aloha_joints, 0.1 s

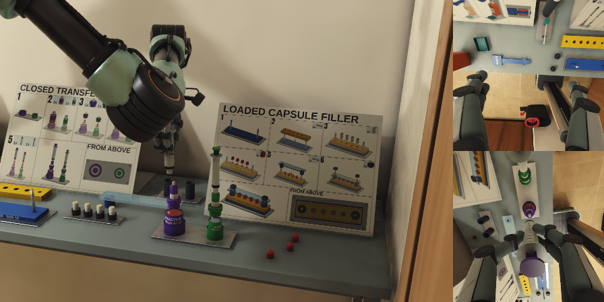R joints -1 46 112 48 -104 -158, 402 -401 220, 0 0 -100, -100 9 0, 11, tips 0 -13 144, 12 14 146, -12 15 145. L joints -35 138 121 -67 36 -55, 411 361 316, 0 0 -100, 0 -100 0, 126, tips 0 75 145, 12 -74 147, -12 -74 147. Torso joints 932. Base. Camera -644 -766 604, 92 20 -34, 23 -97 2
[-0.617, 2.413, 2.105, -1.172, 0.630, -0.957, 1.00, 0.000, 0.075, 0.145, 0.012, -0.074, 0.147, -0.012, -0.074, 0.147, -0.024, 0.805, 1.962, 0.840, -1.812, -2.763, 0.08, 0.000, -0.013, 0.144, 0.012, 0.014, 0.146, -0.012, 0.015, 0.145, 0.932, 0.000, 0.000, 0.000]

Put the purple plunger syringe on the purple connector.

[-0.618, 2.414, 2.104, -1.170, 0.629, -0.959, 1.00, 0.000, 0.075, 0.145, 0.012, -0.074, 0.147, -0.012, -0.074, 0.147, -0.022, 0.804, 1.952, 0.839, -1.812, -2.768, 0.00, 0.000, 0.004, 0.135, 0.012, 0.000, 0.140, -0.012, 0.000, 0.140, 0.932, 0.000, 0.000, 0.000]
